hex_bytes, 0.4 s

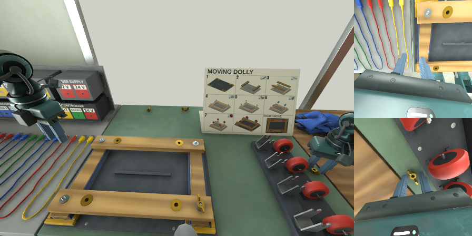R 497 457 315, 0 100 0, -92 0 39, 31. L -361 308 320, 0 100 0, 95 1 -30, 34. Base. Camera 473, 0 60 80, 100 0 0

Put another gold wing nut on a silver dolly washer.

7FC800855800800800B80800800800800800800B08800800800
